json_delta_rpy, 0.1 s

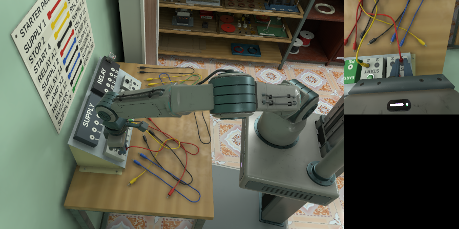R 590 191 894, -7 -2 -100, -15 99 -1, 10. Base. Camera 366 653 1692, 9 -63 -77, -98 -20 6

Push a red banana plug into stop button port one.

{"arm": {"position": {"x": 1.5, "y": 0.2, "z": -1.9}, "grip": 0.00}}
